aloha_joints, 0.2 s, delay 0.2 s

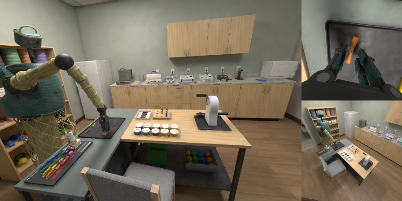R joints 112 1 22 103 114 23 -7, 666 -38 44, 1 0 -100, -98 21 -1, 32. Torso joints 762. Base. Camera 1313 -1060 712, -16 93 -33, 99 15 -6
[1.949, 0.019, 0.386, 1.797, 1.992, 0.405, -0.117, 0.28, 0.762, 0.000, 0.000, 0.000]

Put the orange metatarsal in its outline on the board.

[1.903, 0.005, 0.370, 1.765, 1.971, 0.385, -0.094, 0.28, 0.762, 0.000, 0.000, 0.000]
